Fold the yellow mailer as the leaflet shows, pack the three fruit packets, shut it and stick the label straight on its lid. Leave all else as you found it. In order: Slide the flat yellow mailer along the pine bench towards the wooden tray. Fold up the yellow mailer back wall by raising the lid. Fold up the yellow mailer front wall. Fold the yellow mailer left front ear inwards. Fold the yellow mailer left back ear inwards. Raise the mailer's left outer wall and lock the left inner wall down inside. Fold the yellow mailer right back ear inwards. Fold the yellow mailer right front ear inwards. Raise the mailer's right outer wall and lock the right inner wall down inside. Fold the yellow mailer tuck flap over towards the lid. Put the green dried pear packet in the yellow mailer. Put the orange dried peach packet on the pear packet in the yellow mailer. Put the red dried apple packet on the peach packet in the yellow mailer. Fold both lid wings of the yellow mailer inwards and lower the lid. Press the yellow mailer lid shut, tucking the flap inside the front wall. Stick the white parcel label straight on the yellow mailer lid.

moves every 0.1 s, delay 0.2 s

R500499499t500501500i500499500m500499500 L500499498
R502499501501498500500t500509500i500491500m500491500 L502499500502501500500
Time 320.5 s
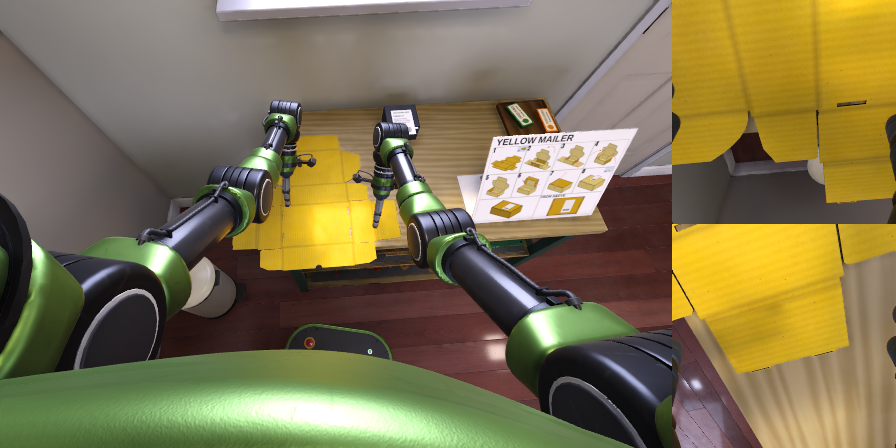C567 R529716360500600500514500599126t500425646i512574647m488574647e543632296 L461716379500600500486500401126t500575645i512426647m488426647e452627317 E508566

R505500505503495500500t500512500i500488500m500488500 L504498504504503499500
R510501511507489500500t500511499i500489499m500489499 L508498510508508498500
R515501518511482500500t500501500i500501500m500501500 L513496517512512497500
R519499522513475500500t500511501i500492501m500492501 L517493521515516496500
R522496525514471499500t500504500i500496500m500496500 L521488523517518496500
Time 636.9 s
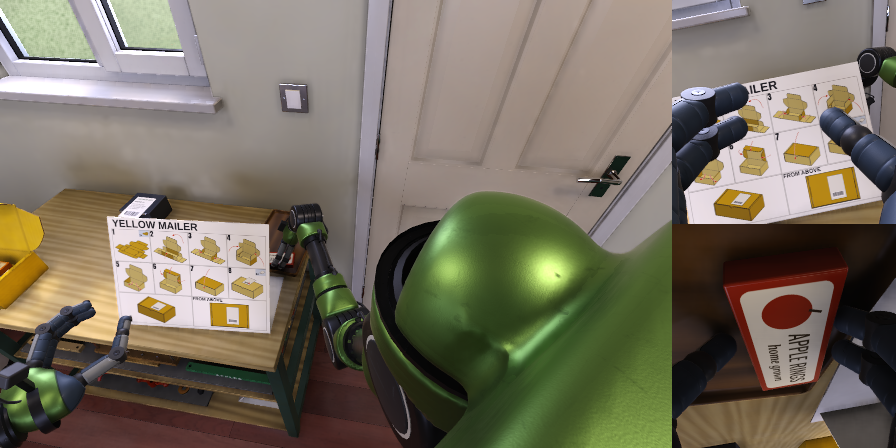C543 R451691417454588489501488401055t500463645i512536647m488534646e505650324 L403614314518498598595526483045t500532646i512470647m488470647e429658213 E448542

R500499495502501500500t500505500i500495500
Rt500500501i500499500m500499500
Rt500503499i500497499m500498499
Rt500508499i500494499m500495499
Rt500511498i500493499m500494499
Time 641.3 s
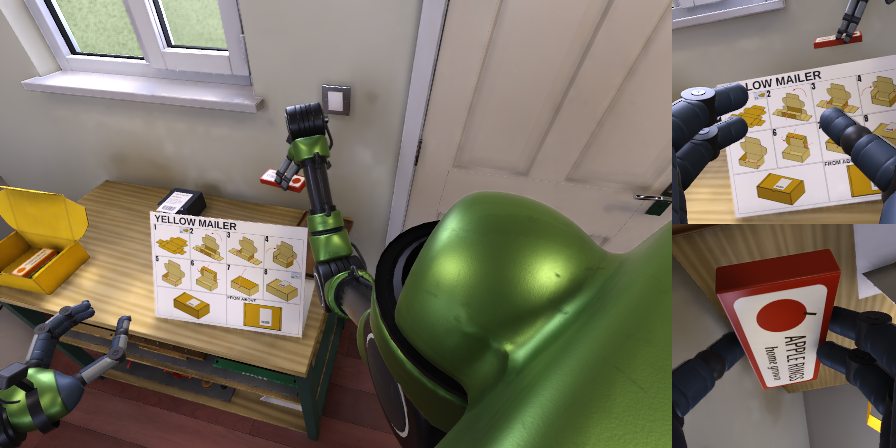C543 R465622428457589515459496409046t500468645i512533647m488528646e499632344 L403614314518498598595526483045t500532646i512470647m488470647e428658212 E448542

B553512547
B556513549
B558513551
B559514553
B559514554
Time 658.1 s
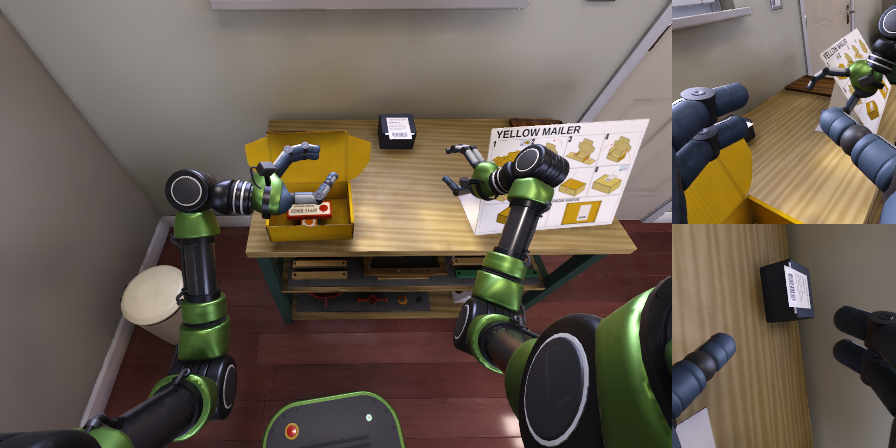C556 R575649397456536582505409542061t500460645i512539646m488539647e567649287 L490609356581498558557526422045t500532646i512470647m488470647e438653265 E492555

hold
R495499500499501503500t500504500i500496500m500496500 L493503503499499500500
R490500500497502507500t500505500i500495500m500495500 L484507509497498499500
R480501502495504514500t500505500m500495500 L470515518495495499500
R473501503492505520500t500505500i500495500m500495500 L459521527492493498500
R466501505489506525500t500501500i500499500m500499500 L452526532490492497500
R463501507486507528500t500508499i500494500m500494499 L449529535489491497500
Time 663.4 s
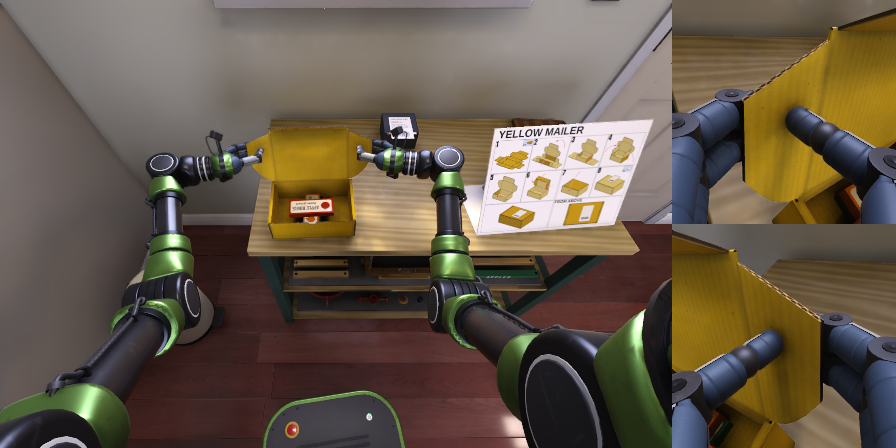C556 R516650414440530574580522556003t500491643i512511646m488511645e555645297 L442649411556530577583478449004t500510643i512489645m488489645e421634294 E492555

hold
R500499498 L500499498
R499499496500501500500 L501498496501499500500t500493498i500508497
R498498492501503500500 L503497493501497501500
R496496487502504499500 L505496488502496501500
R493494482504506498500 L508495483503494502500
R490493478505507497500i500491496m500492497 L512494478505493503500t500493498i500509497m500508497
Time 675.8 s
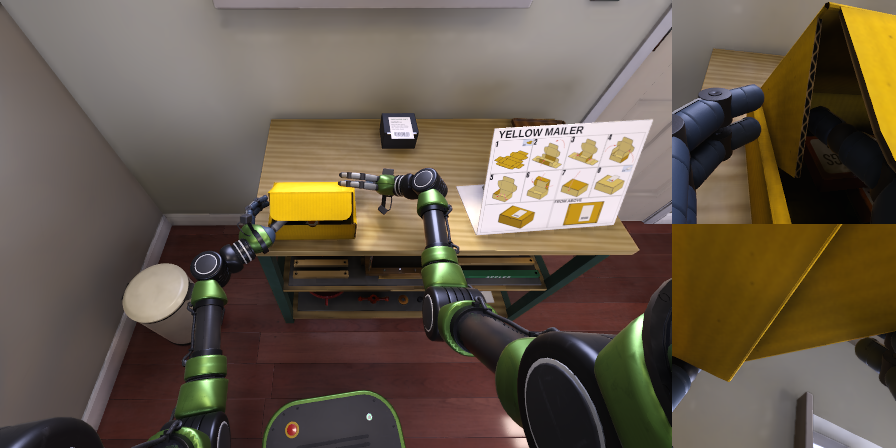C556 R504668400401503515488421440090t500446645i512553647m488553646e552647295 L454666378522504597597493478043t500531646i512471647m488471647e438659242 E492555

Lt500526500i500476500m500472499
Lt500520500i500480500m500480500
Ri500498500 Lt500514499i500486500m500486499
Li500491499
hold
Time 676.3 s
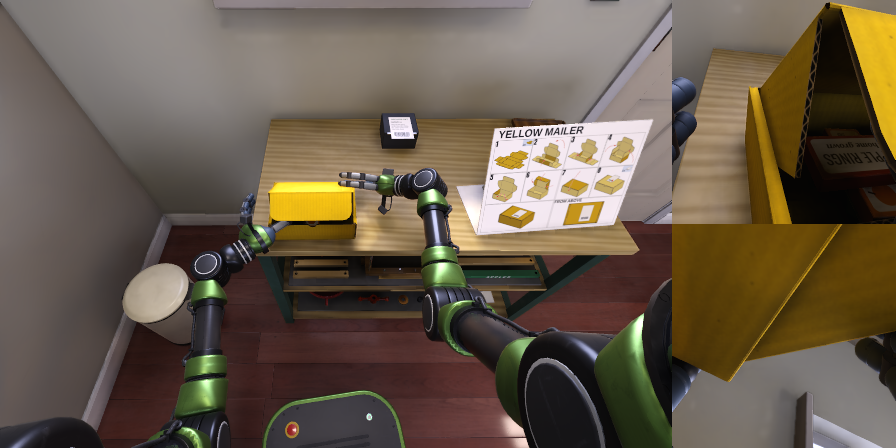C556 R504668400401503515488421440089t500446645i512552647m488553646e552647295 L453666378522504597597493478122t500571646i512432647m488430647e438659242 E492555

hold
Ri500499500 Li500499500
hold
L500500497
Ri500499501 L500500492
L500500483
L501500474
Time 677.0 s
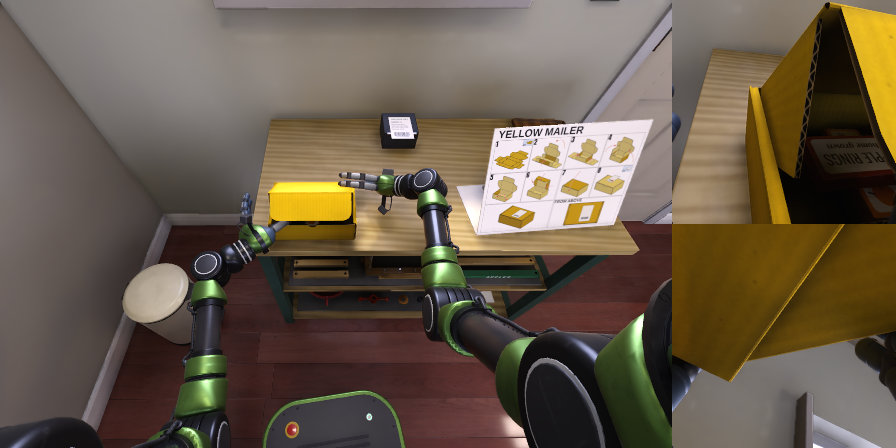C556 R504668400401503515488421440090t500446645i512553646m488553646e552647295 L454666378522504597597493478126t500575645i512426647m488426647e438659242 E492555

L501501464498500499500
L503501458496499498500
L504500456493498496500
Ri500498500 L507499458490497494500
L512496463486496491500
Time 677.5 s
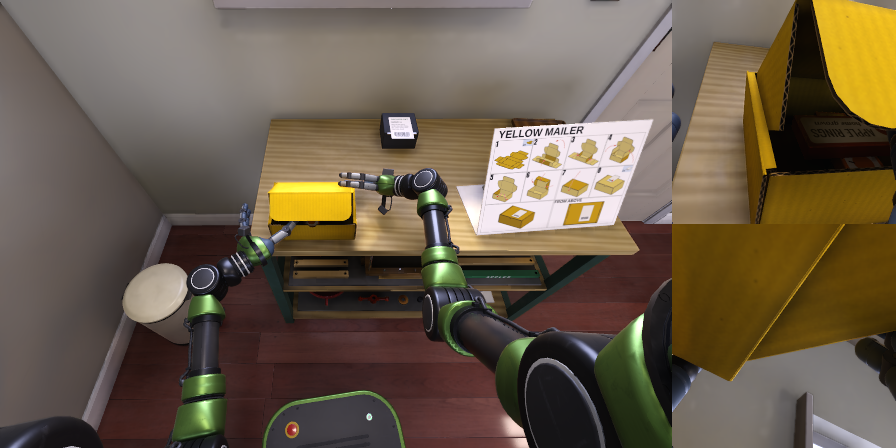C556 R504668400401503515488421440090t500446645i512553647m488553646e552647295 L454667366522507597597491479126t500575645i512426647m488426647e441659228 E492555

L517494469481496489500
L522491475476495486500
L525488480474494485500
L528485485472493484500
L530483490472493483500
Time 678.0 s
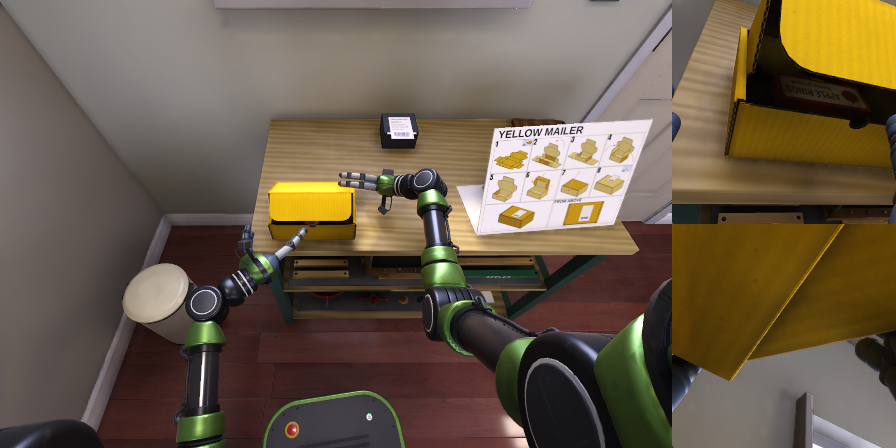C556 R504668400401503515488421440090t500446645i512553647m488553646e552647295 L460666353518528594596474489126t500575645i512426647m488426647e441658216 E492555

L531482494472493483500
L531482500473493483500
L530484506474494484500
Ri500499499 L527489513477495486500
L521495518481496489500
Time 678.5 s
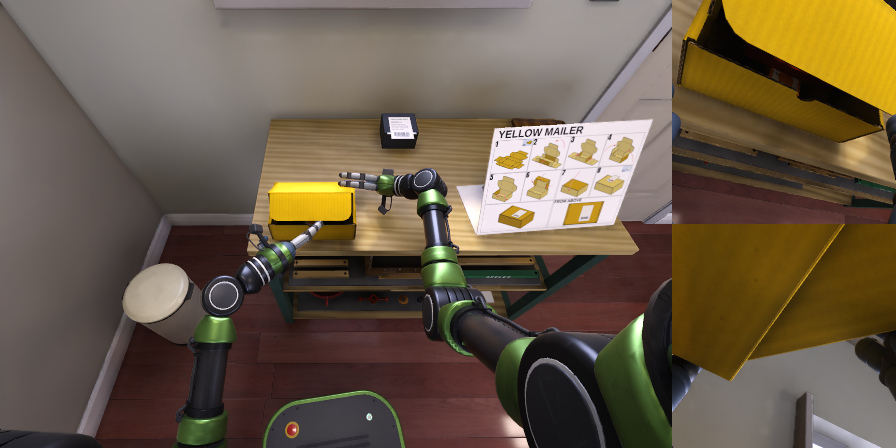C556 R504668400401503515488421440090t500446645i512553647m488553646e552647295 L472660350519557580588453512126t500575645i512426647m488426647e439659222 E492555

L515503519486497492500
L509509517
L504515514
Ri500500501 L502517512
L500517512500500500500
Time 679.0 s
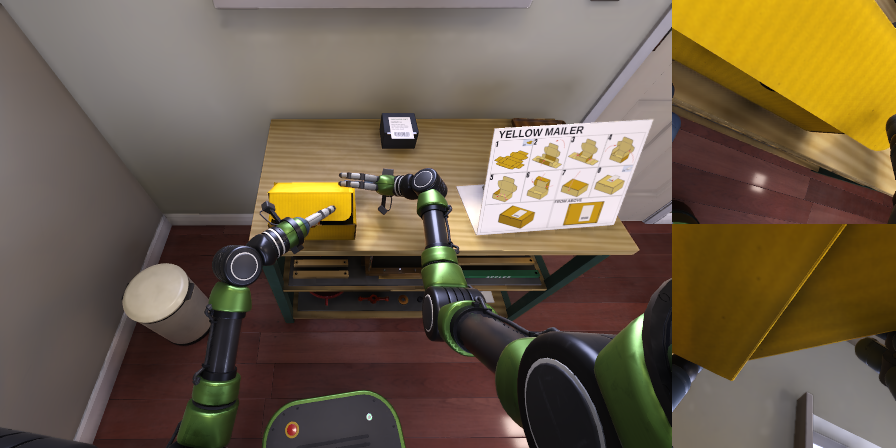C556 R504668400401503515488421440090t500446645i512552646m488553646e552647294 L479660356524571566580447527126t500575645i512426647m488426647e440659234 E492555

L499516513500501501500
R500500499502500499500 L498516514501502502500
R500500498503500498500 L498515514501503504500
R500501497505500495500 L498516512501504504500
R501502496508500492500 L498516508501504504500t500498501
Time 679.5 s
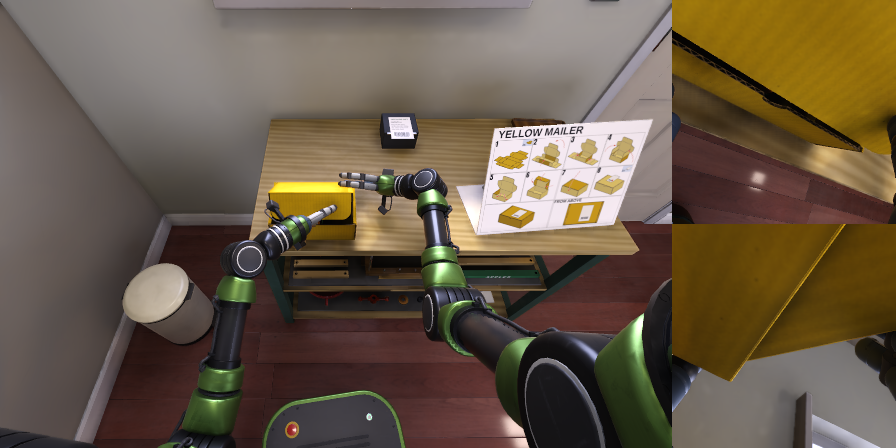C556 R504669400401504515488422439090t500446645i512553647m488553646e552647295 L479667362525571566581448526126t500576645i512426647m488426647e440659238 E492555

R501503495510499489500 L498517503501503503500
R501504494511499487500 L498517498
R501504494510498487500i500501500 L499515495500500502500
R501504495509499489500 L499512495t500498501
R501503496506499492500 L500507496
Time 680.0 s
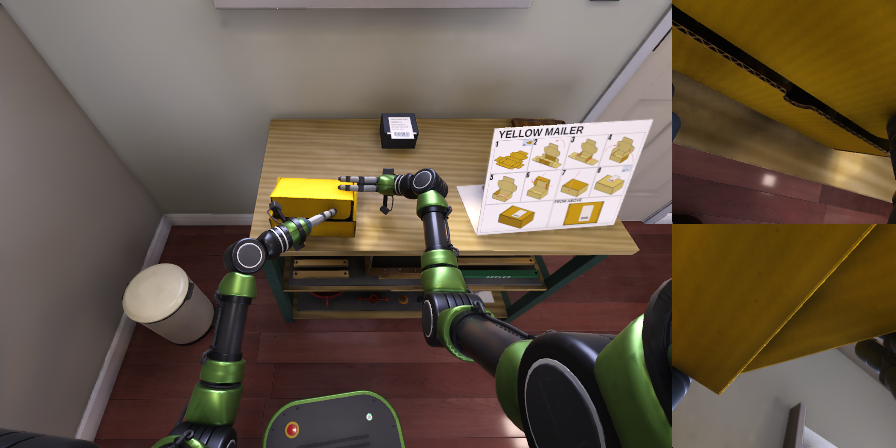C556 R505670399402514516479431431090t500446645i512552647m488553646e551648291 L478674364525571566584450521126t500575645i512426647m488426647e440659238 E492555

hold
R500502498
L500500499
hold
Lt500501499
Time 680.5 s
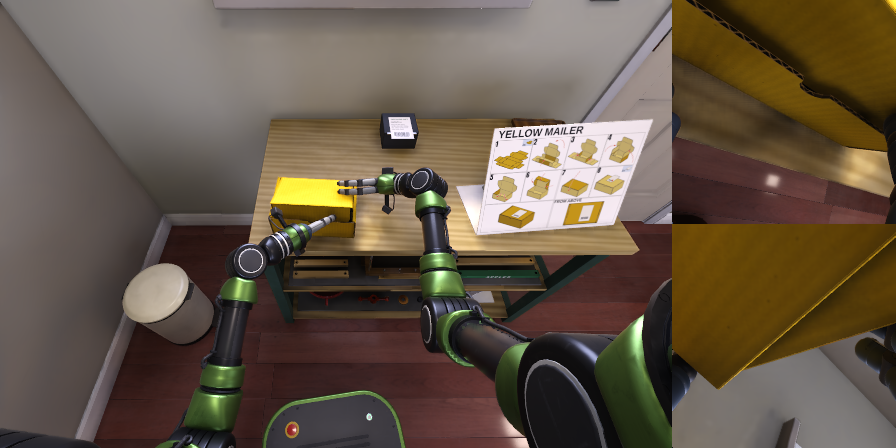C556 R505670399404521516474437427090t500446645i512553647m488553646e551649290 L478677363524571566585452521126t500574646i512426647m488426647e440659237 E492555

hold
R500501498501500499500 L500498497
R500501498502500498500 L500497494
R500502497503499497500 L500495488t500501500
R500503497503499496500 L499494484500500500500
R500503497504499495500 L497492481t500501500
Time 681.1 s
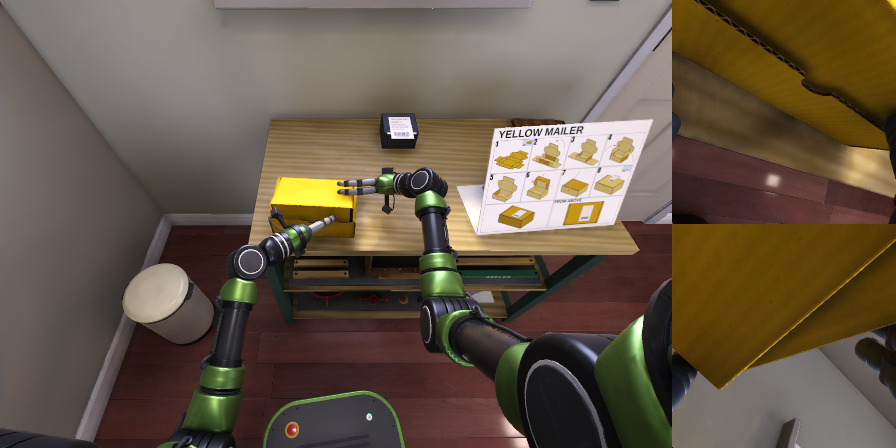C556 R505671399404522516474438426091t500446645i512554647m488553646e551649290 L478676362524571566585452521126t500574646i512426647m488426647e440659236 E492555

R500504498504499494500i500496500 L494489482
R500504498504499493500i500495500 L490486484
R500504498504499493500 L487484486
R500504498504499493500i500494500 L484482489
R500504498503499494500 L481480492
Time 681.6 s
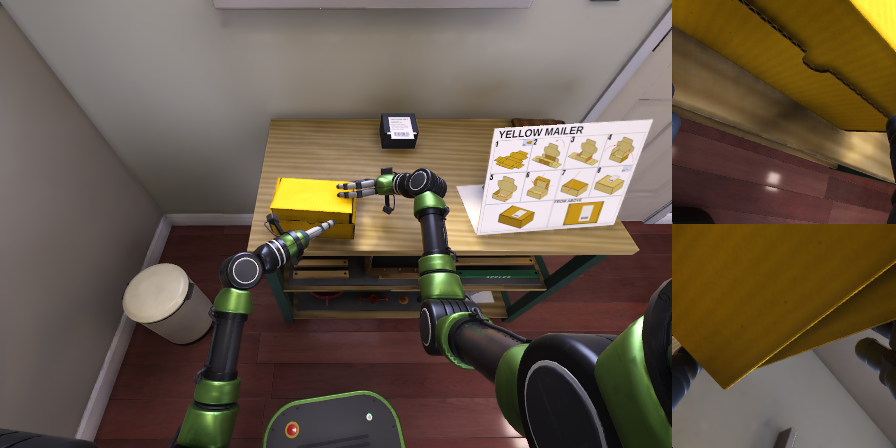C556 R505672398405528515471443423092t500446645i512556646m488553646e550650289 L476672355524571566585452521126t500576645i512426647m488426647e439659230 E492555

R500505499503499495500 L477478495
R500505499502499495500i500494501 L474477497
R501505499502499496500i500494501 L472477498
R501505499502500496500 L471477499
R501506499i500494501 L472480499
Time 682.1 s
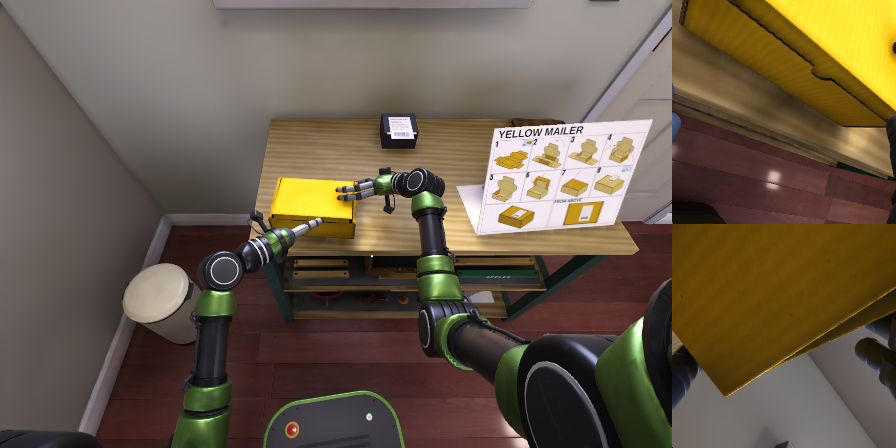C556 R505674398407534515468448421091t500446645i512554646m488553646e550650289 L468664353524571566585451521126t500576645i512426647m488426647e440659230 E492555

R500506499502500498500 L474482499
R500506498 L479487499
R500505499 L484490500
R500504499
hold
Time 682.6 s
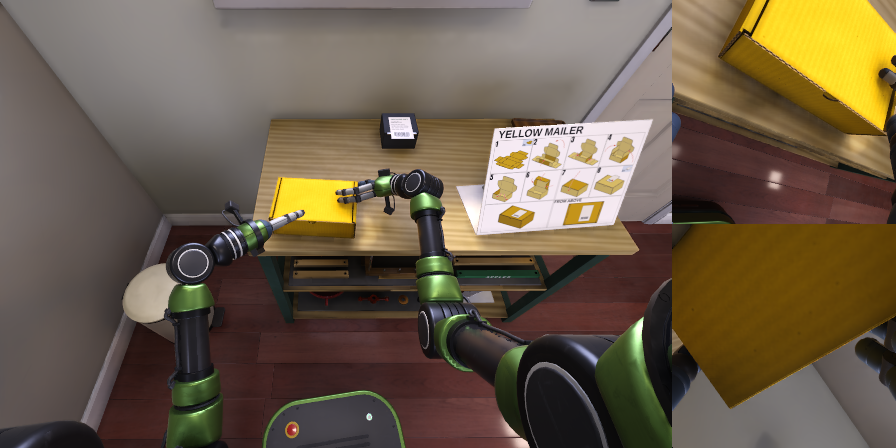C556 R505676398408537516467450420090t500446645i512553646m488553646e550650288 L458657353524571566585451521126t500576645i512426647m488426647e440659233 E492555

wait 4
Ri500494501
L500500500
hold
hold
R500499498t500509500i500498500m500491500 L499499508499503500500t500495500i500505500m500505500
R500496498t500513500i500499500m500487500 L499499519498508500500
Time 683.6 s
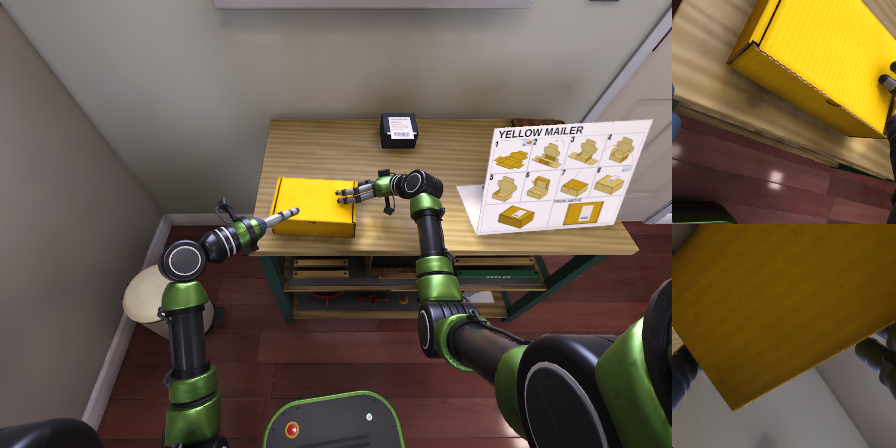C556 R505676398408537515467450420091t500446645i512554646m488553646e550650289 L456657353524571566585452521126t500576645i512426647m488426647e440659234 E492555

R502489499500500499500t500513500m500487500 L497497539497515500500t500495500i500504500m500505500
R506482500t500500501m500488500 L496495555495521499500t500496500i500504500m500504500
R515477502t500496500m500488500 L495492567494526499500t500495500i500504500m500504500
R523475502m500488500 L494490569493528499500t500496500i500504500m500504500
R532474501500500501500m500488500 L494490560494525499500t500496500i500504500m500504500
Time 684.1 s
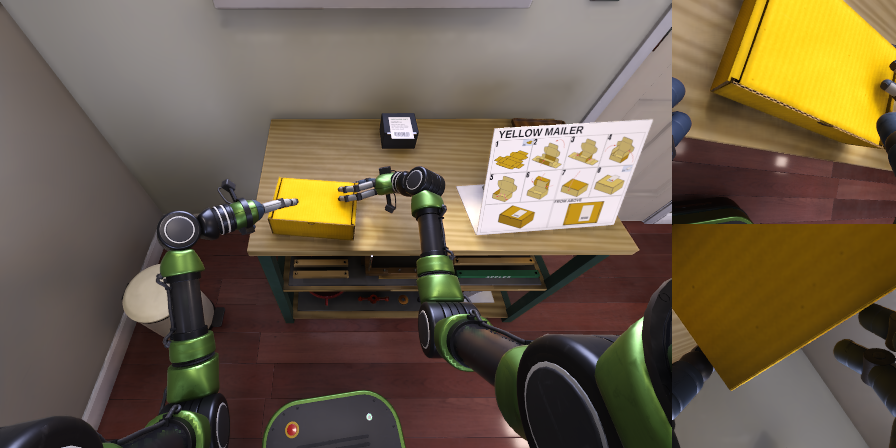C556 R507672398409537515466450420073t500455646i512553646m488536646e550650289 L455656368537574556587452506116t500567646i512434647m488434647e435656257 E492555

R537473500500501501500t500501500i500499500m500496500 L496491546496520499500t500496500i500504500m500504500
R539474500499503502500t500516498i500487500m500493498 L498493527497512500500t500496500i500504500m500504500
R537476500497506504500t500503500i500496500m500497500 L499495513499506500500t500496500i500504500m500504500
R532483503494512508500t500508500i500491500m500496500 Lt500496500i500504500m500504500
R527490507491518512500t500512501i500488500m500497501 Lt500496500i500504500m500504500
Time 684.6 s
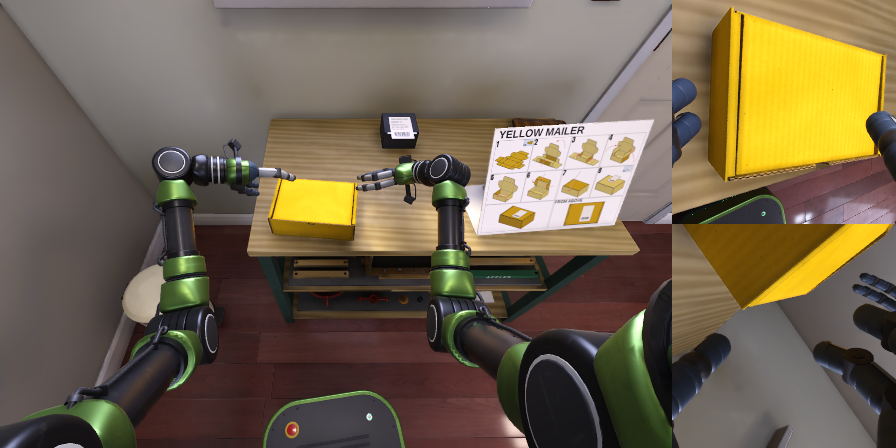C556 R521662398408536518465449422056t500462645i512546646m488524646e555649290 L454653385550577540586451486104t500561646i512440647m488440647e429643284 E492555

R523496511489523515500t500512500 Lt500496500i500504500m500504500
R520499514488525516500t500512500i500488500 L500500499t500496500i500504500m500504500
R519500515488526517500t500505500i500488500 Lt500496500i500504500m500504500
R519501514488527517500t500505500i500488500 Lt500496500i500504500m500504500
R518501514488526517500t500506498i500496499m500496499 Lt500496500i500504500m500504500
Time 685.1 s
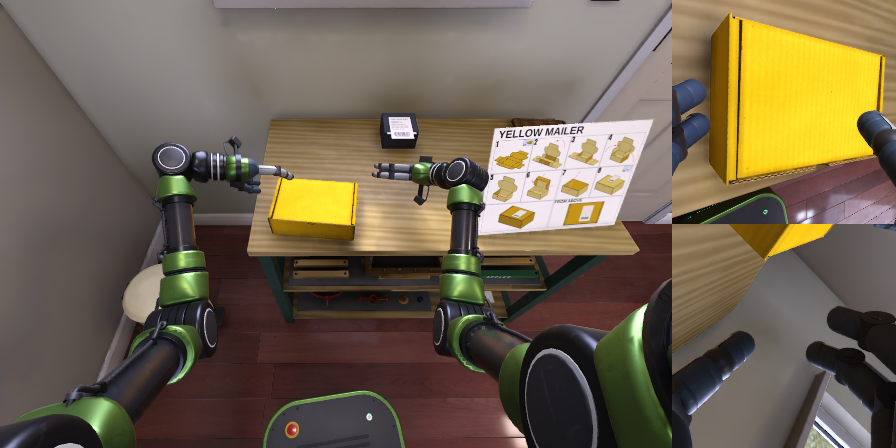C556 R531659403411523540456431442034t500475645i512531647m488521646e557650287 L454653386550577540586451486092t500555646i512446647m488446647e428643285 E492555

R518500513489525516500t500519493i500489496m500486495 Lt500496500i500504500m500504500
R514500511491520513500t500501500i500498500m500499500 Lt500496500i500504500m500504500
R511500508494515509500t500506499i500492499m500496499 Lt500496500i500504500m500505500
R506500504496509505500t500491503i500500502m500508502 Lt500496500i500504500m500505500
Rt500494502 Lt500496500i500504500m500505500
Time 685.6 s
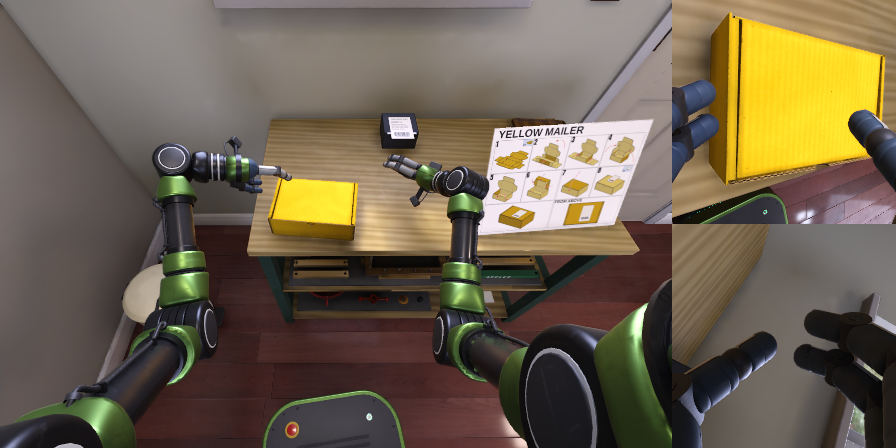C556 R538660409424513564458416467017t500484643i512521645m488515645e556652284 L454653386550577540586451486080t500549646i512451647m488452647e428643285 E492555

Lt500496500i500505500m500505500
R500499499m500503501 Lt500496500i500505500m500505500
Lt500496500i500505500m500505500
Lt500495500i500505500m500505500
Lt500495500i500505500m500505500 B501500501
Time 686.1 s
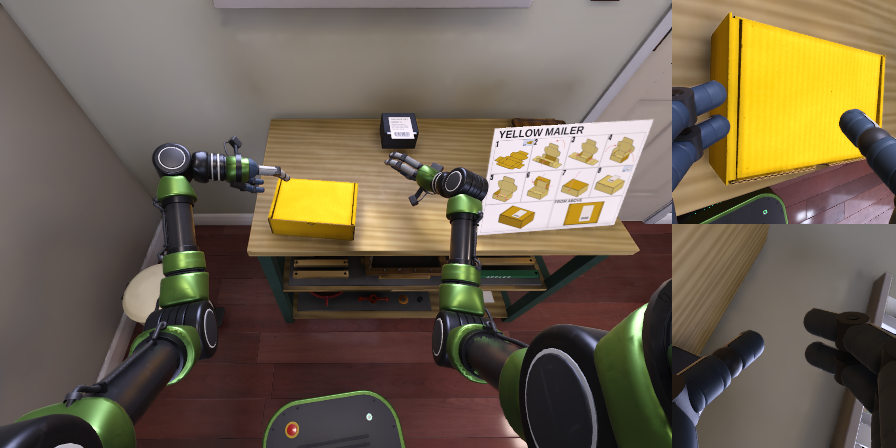C556 R538660410427513567458414470025t500478645i512521646m488521646e556652283 L454653386550577540586451486068t500543646i512458647m488459647e428643285 E492555

Lt500495500i500505500m500505500 B509499503
Lt500495500i500505500m500505500 B521497507
Lt500495500i500505500m500505500 B531496511
Lt500495500i500505500m500505500 B532495512
Lt500495500i500505500m500505500 B525496509
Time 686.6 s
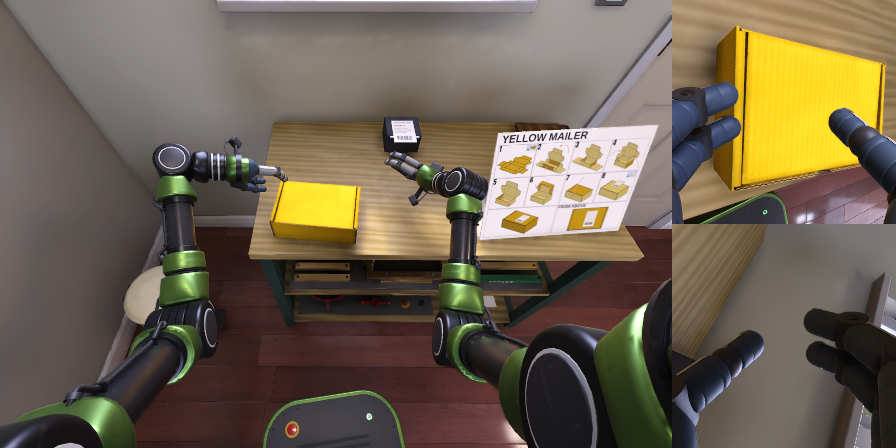C556 R538660410427513567458414470025t500478645i512521646m488521647e556652282 L454653387550577540586451486052t500535646i512466647m488467647e429643284 E492555

R500497497 Lt500494500i500505500m500505500
Lt500494500i500506500m500505500
Lt500494500i500506500m500506500
Lt500494500i500506500m500506500
Lt500494500i500506500m500506500
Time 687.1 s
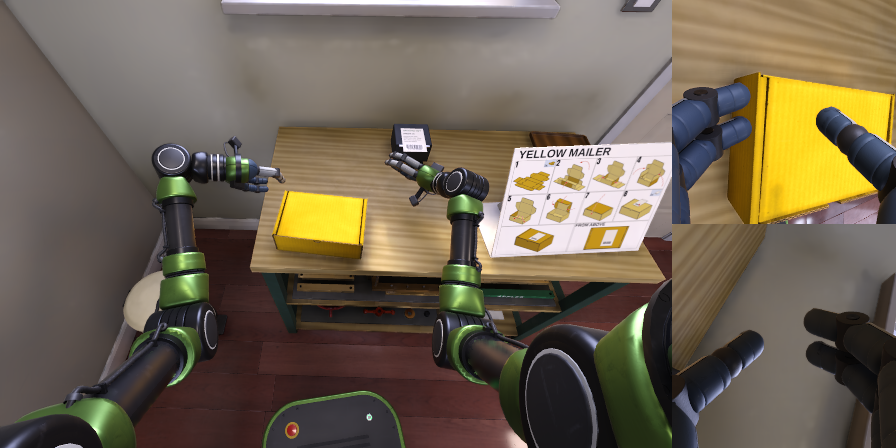C556 R539659409427512567458414470026t500478645i512521646m488521647e556652283 L454653385550577540586451486037t500528646i512473647m488474647e429643285 E492555

Lt500494500i500506500m500506500
Lt500494500i500506500m500506500
Lt500494500i500506500m500506500
Lt500494500i500506500m500506500
Lt500494500i500506500m500506500
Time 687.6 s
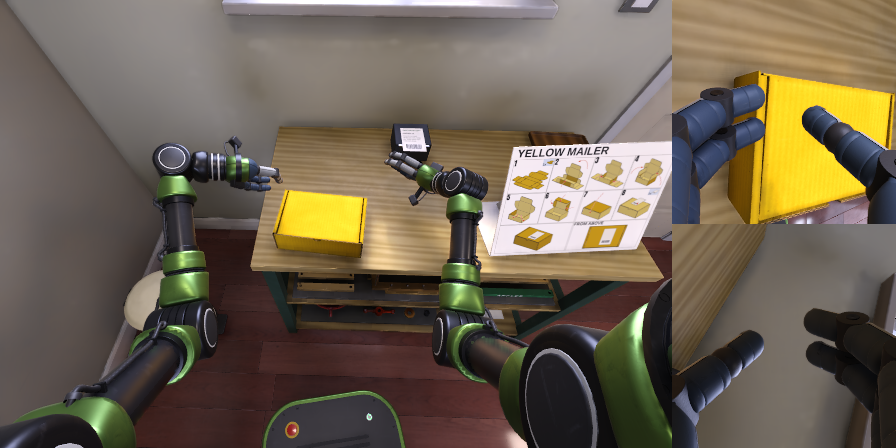C556 R538660409427513567458414470026t500478645i512521646m488521647e556652283 L454653386550577540586451486019t500518646i512481647m488483647e428643284 E492555

Lt500494500i500506500m500506500
Lt500494500i500506500m500506500
Lt500494500i500506500m500506500
Lt500494500i500506500m500506500
R501499500499502501500 Lt500498499i500503499m500502499
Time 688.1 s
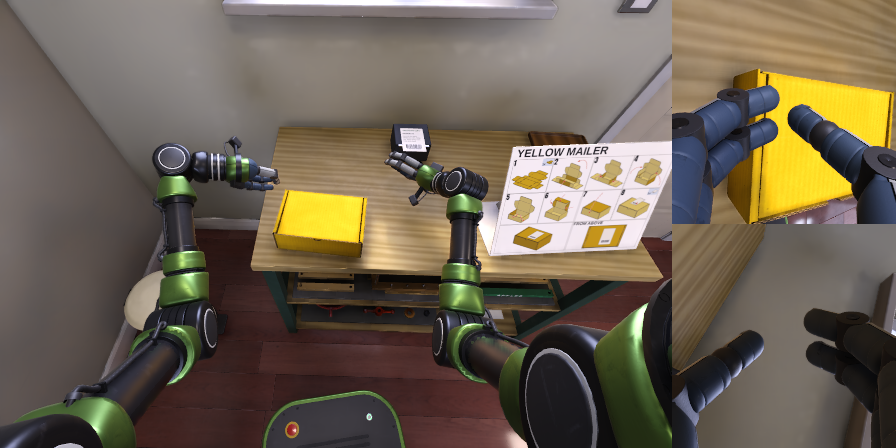C556 R538660410427513567458414470026t500478645i512521646m488521647e556652283 L454653386550577540586451486002t500509646i512490647m488491647e428643285 E492555

R503499501498505503500 Lt500490495i500508496m500508496
R506500505496510507500 Lt500480488i500516492m500516492
R511500508494516511500 Lt500471481i500523487m500524487
R515500511491521514500 Lt500479487i500517491m500518491
R518500513490524516500 Lt500488493i500510495m500511495
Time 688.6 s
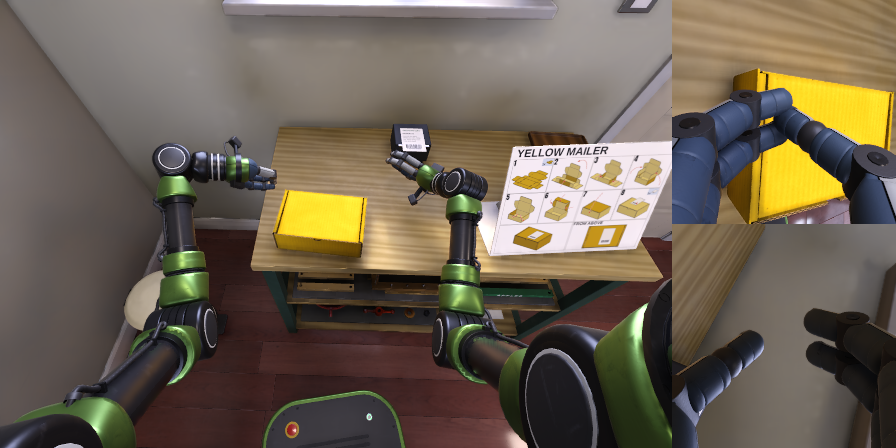C556 R540660411432511573461411477026t500478645i512521646m488521647e556652283 L454653386550577540586451486000t500500642i512498645m488498645e428643285 E492555

R519500514489525517500 Lt500496498i500505498m500505498
R519500515489526518500 Lt500502500i500500501m500499500
R519500515489526517500 Lt500504502i500497501m500497501
R519500515490526517500 Lt500504501
R517500512492522514500 Lm500498501
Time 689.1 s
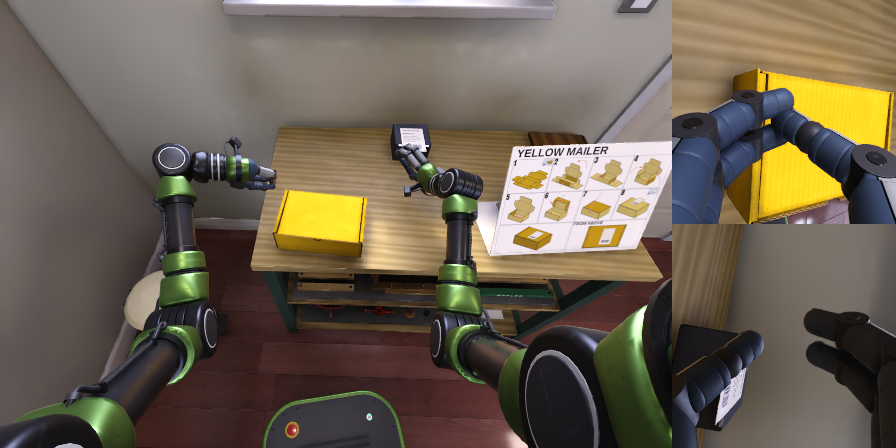C556 R548660418458510590480402502026t500478645i512521646m488521647e555652283 L454653386550577540586451486000t500502643i512497646m488497645e428643285 E492555

R513500509493517511500 Li500498501
R509500505496511507500
R505499502498506504500
Lt500503501m500498501
hold
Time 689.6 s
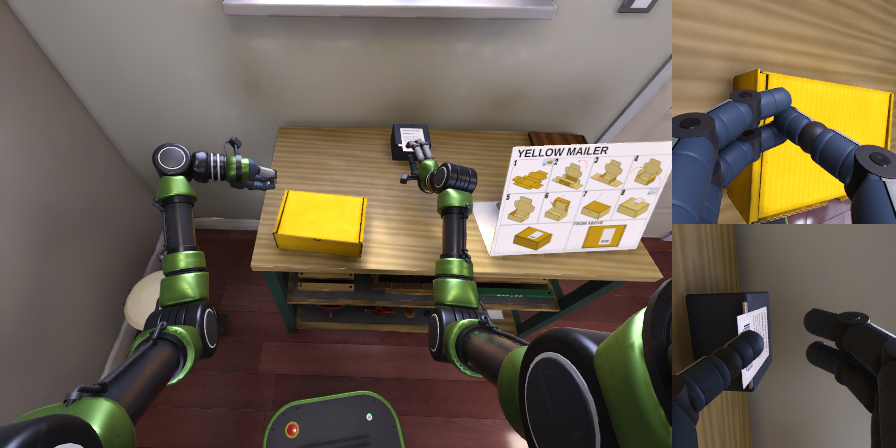C556 R554661422477514596496401513026t500478645i512521646m488521647e554651286 L454653386550577540586451486000t500503643i512495646m488497646e428643285 E492555

hold
R500499500
R501502502502500500500 Li500499500m500498500
R504507505504500501500
R508514509509500502500
R512521513513500503500
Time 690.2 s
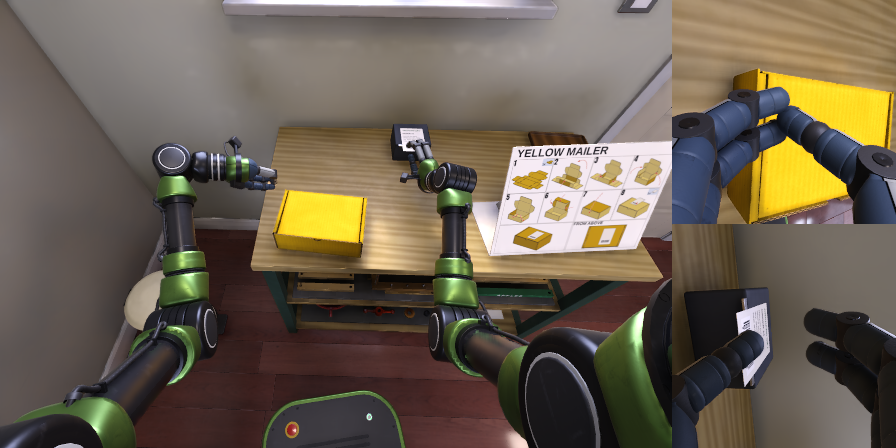C556 R554661423478512597497401512026t500478645i512521646m488521647e555651286 L454653386550577540586451486000t500505643i512494646m488495646e429643285 E492555

R514525517515500504500 Lt500495498i500505498m500504498
R514526519516500504500 Lt500484490i500514493m500514493
R513523519513501503500 Lt500480487i500518491m500517491
R510520519510501502500 Lt500488493i500511495m500511495
R507513518 Lt500496498i500505498m500504498
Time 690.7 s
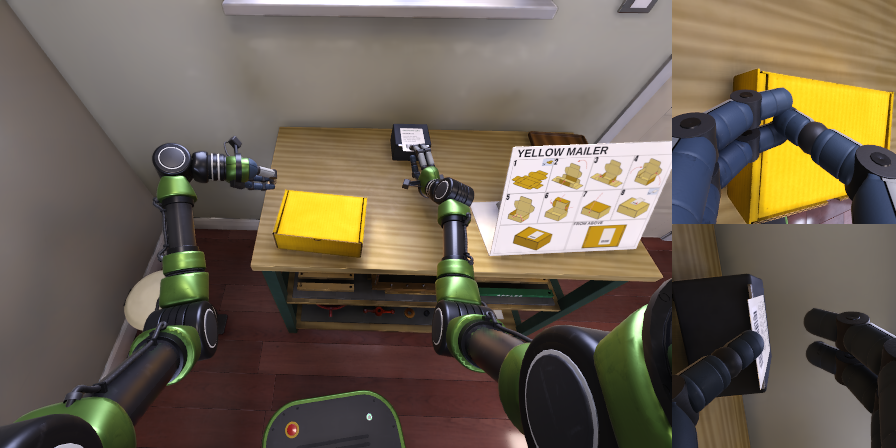C556 R559670430477493597502400493026t500478645i512521646m488521647e557649289 L454653386550577540586451486000t500500640i512498645m488498645e428643285 E492555

R503509517 Lt500503502i500499501m500499501
R502504516 Lt500505503i500497501m500497502
R500501514 Li500497501m500497501
R500500511
R500499507 Lt500503501
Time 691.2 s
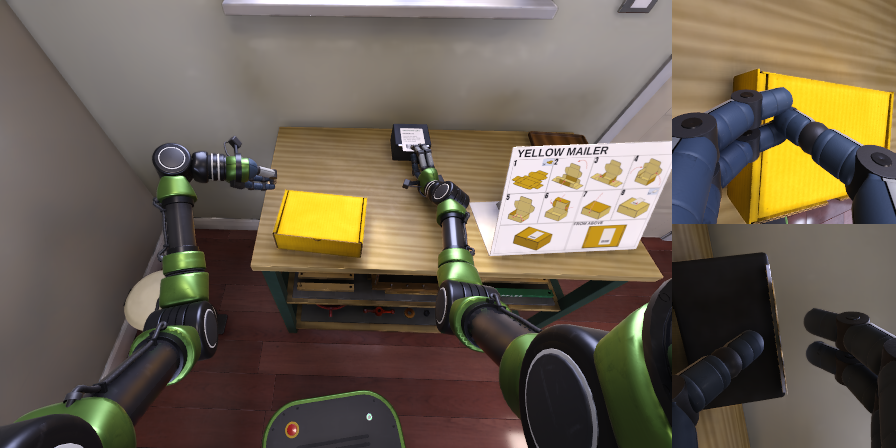C556 R561674437478487597503401488026t500478645i512521646m488521647e559644297 L454653386550577540586451486000t500503642i512496646m488495646e428643285 E492555

hold
hold
Lt500495498i500504498m500505498
R499499499 Lt500483490i500514493m500515493
Lt500474482i500522487m500523487
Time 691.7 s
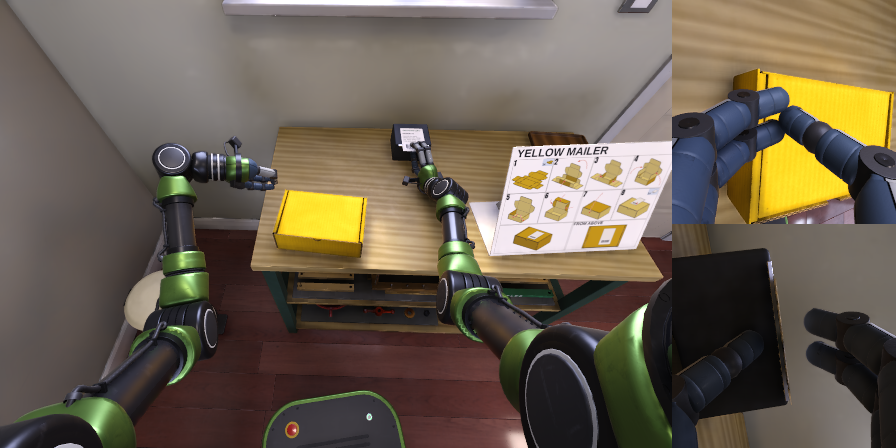C556 R561674439478488597503401488026t500478645i512521646m488521647e559643300 L454653386550577540586451486000t500505643i512495646m488494646e428643285 E492555

Lt500480486i500517490m500518490
Lt500489493i500511494m500511494
Rt500504500i500496500m500496500 Lt500496498i500505498m500505498
Ri500495500m500495500 Lt500501501i500500501m500500501
Rt500505500i500495500m500495500 Lt500507503i500495502m500495502
Rt500505500i500495500m500495500 Li500496502
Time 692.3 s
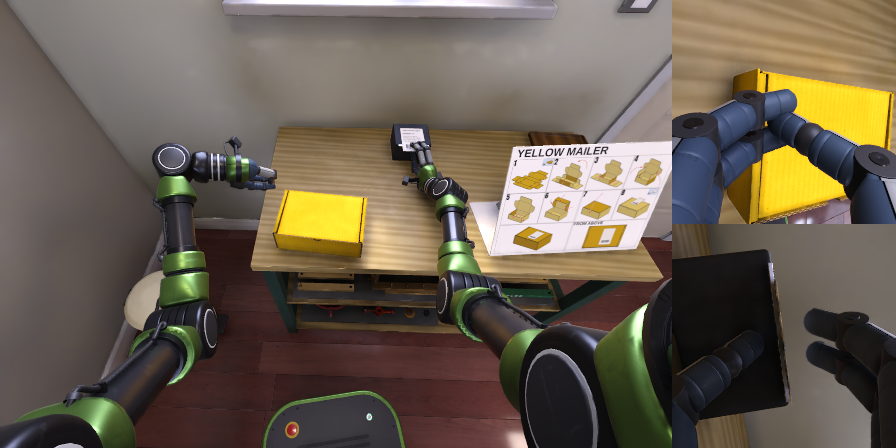C556 R561674439478488597503401488020t500481645i512518647m488519647e559643300 L454653386550577540586451486000t500500640i512498645m488498645e428643285 E492555

Rt500504500i500495500m500495500
Rt500505500i500495500m500495500 Li500497501m500497501
Rt500505500i500495500m500495500 Lm500499501
Rt500505500i500495500m500495500 Lt500496499i500504498m500504499
Rt500505500i500495500m500495500 Lt500483491i500514493m500515493
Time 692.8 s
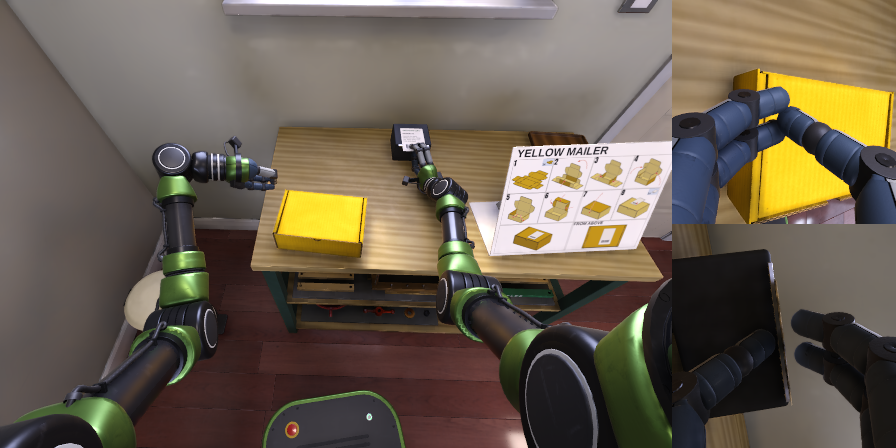C556 R561674439478488597503401488008t500487645i512512647m488512647e559643300 L454653386550577540586451486000t500506642i512494647m488494646e428643285 E492555

Rt500505500i500495500m500495500 Lt500473482i500523486m500523486
Rt500503499i500498499m500497499 Lt500477484i500520488m500520487
Rt500514492i500489494m500489494 Lt500486492i500513493m500513493
Rt500525484i500480489m500480489 Lt500493497i500507497m500507497
Rt500529479i500475486m500476486 Lt500499499i500502499m500502499
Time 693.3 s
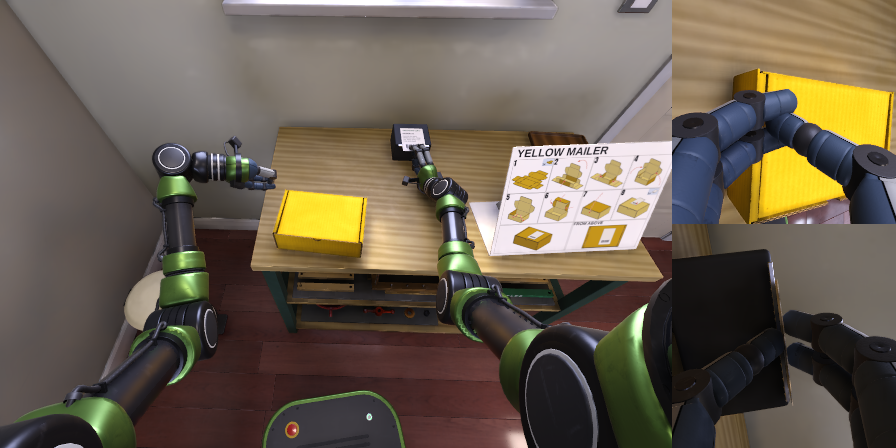C556 R561674439478488597503401488000t500492645i512507647m488507647e559643300 L454653386550577540586451486000t500498639i512499644m488500643e428643285 E492555

Ri500476486 Lt500504502i500498501m500498501
Rt500527481 Lt500507503i500495502m500495502
Rt500527482 Lt500507503
hold
hold
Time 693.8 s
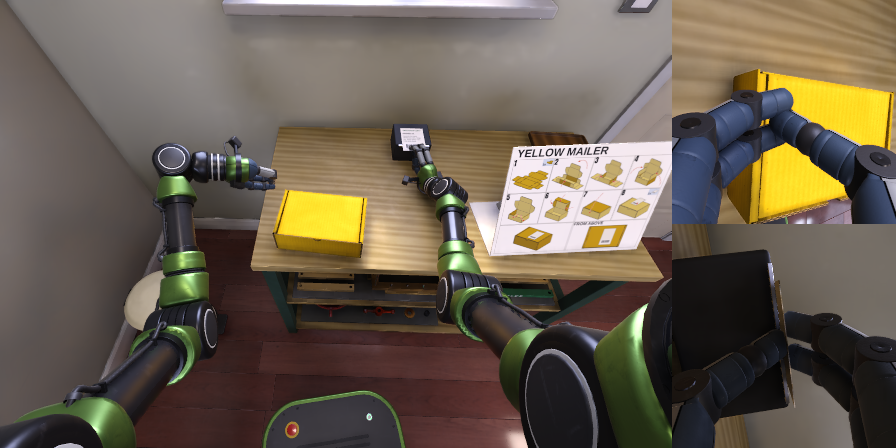C556 R561674439478488597503401488000t500495643i512506646m488506646e559642300 L454653386550577540586451486000t500501640i512496645m488496646e428643284 E492555

R500499496 L509502500
R500498495 L519506501t500489495i500509496m500509496
R500497491 L531510502500501500500t500477487i500519490m500519490
R500495489 L536512502t500473481i500523486m500523486
R500491487 L530510502t500482488i500516491m500517491
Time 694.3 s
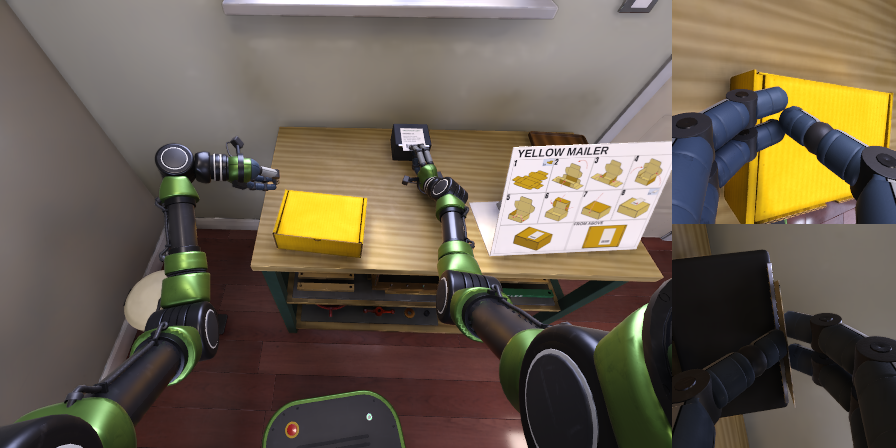C556 R561674438478488597503401488000t500495643i512506646m488506646e559643299 L458654386550577540586451486000t500502641i512496645m488496645e430643284 E492555

R499485486 L520507501t500491494i500510495m500510495
R499479483 L510503500t500497498i500504498m500505498
R499471480 Lt500502501i500500501m500500501
R498465477 Lt500507504i500495503m500495503
R496460474 Lt500507503i500495502m500495502
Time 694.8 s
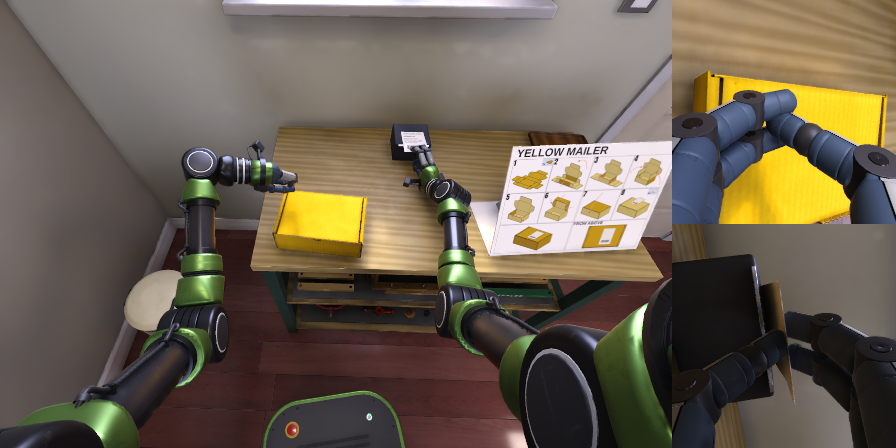C556 R561670433478488597503401488000t500495643i512506646m488506646e557648292 L467658387551577539586451485000t500499639i512498644m488499644e434644284 E492555

R488457469 Li500496502
R477457464500500501500 Lt500506502
R462461457498500502500
R449467452497501502500 Lt500490495i500509496m500509496
R440475448495501502500 Lt500477487i500519490m500519490
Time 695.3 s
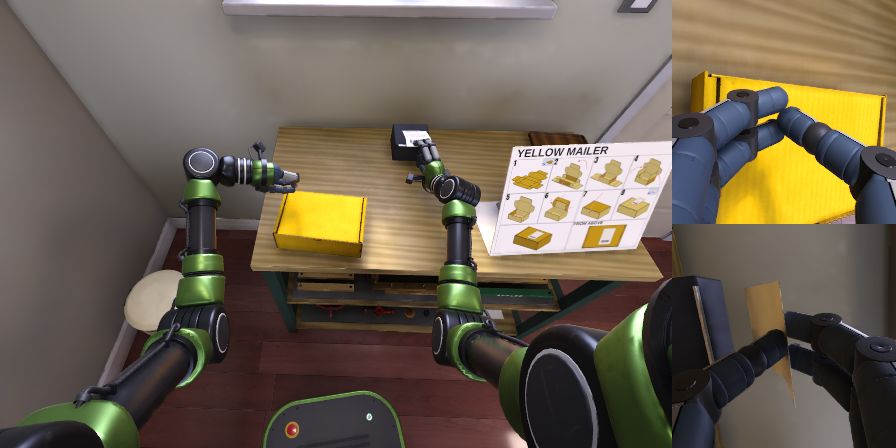C556 R556654422478489597503401489000t500495643i512506646m488506646e554653279 L467658387551577539586451485000t500506642i512493647m488494647e434644284 E492555

R435483446493502502500 Lt500473482i500523486m500523486
R432489446492502501500 Lt500483489i500516491m500516491
R431492446491502501500 Lt500491494i500509495m500510495
R432491445491502500500t500526483i500475486m500476486 Lt500497498i500504498m500505498
R433489444491502501500 Lt500502501i500499500m500500501
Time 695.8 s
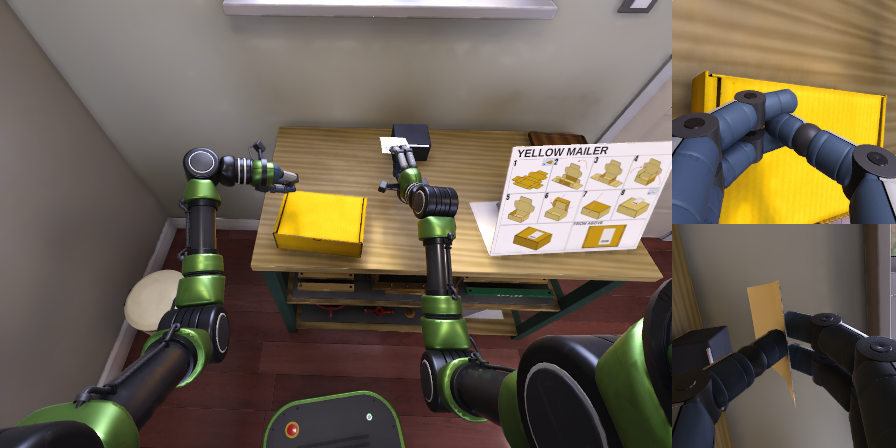C556 R532646402481497598505400498000t500495643i512506646m488506646e548658263 L467658387551577539586451485000t500497638i512499644m488499644e434644284 E492555

R433489443491502501500 Lt500508504i500495503m500495503
R433492444491502501500 Li500495502
R434499446491502501500 Lt500507503i500496502
R436507449490502500500 Lm500497501
R446515458492502500500 Li500499500
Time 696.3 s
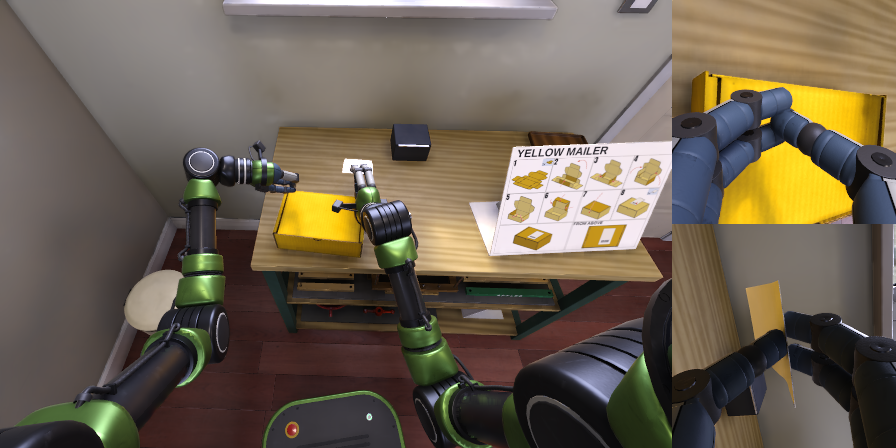C556 R505643380484510598506401511000t500495643i512506646m488506646e545659256 L467658388551577539586451485000t500503641i512495646m488495647e434644284 E492555

R459521468493501500500 Lt500489494i500509495m500509495
R475525480 Lt500477486i500519489m500519489
R488526489 Lt500473482i500523487m500523486
R495522495 Lt500483489i500516491m500516491
R499516498500500500500 Lt500491495i500510496m500510495
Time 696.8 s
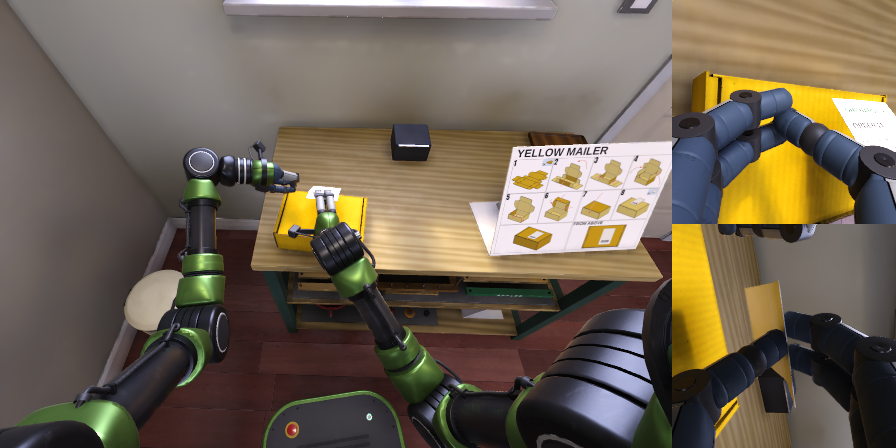C556 R487650366487519597507402520000t500495643i512506646m488506646e545659254 L467658388551577539586451485000t500499639i512498644m488499644e434644284 E492555

R500510499 Lt500497498i500504498m500505498
Lt500502502i500500501m500500501
Lt500507504i500495503m500495503
Lt500507503i500495502m500495502
hold
